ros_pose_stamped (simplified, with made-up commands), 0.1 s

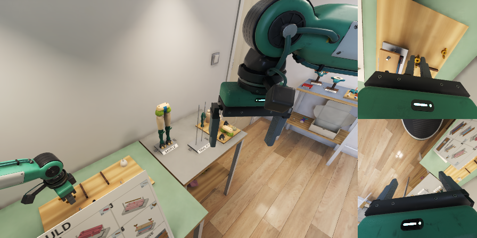R 400 -139 1247, 0 0 -100, 0 100 0, 110. L 523 431 825, 0 0 -100, 62 78 0, 15. Base. Camera 143 -1 1480, 82 -2 -57, -3 -100 0
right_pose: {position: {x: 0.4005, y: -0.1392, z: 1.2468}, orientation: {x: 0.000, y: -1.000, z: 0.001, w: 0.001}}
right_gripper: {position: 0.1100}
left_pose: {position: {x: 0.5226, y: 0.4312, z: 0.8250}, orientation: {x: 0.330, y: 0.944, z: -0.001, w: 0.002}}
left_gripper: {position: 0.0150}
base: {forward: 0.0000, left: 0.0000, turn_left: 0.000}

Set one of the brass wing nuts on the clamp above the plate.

right_pose: {position: {x: 0.4004, y: -0.1391, z: 1.2468}, orientation: {x: 0.000, y: -1.000, z: 0.000, w: 0.001}}
left_pose: {position: {x: 0.5059, y: 0.4095, z: 0.8528}, orientation: {x: 0.226, y: 0.974, z: -0.002, w: -0.002}}
left_gripper: {position: 0.0085}
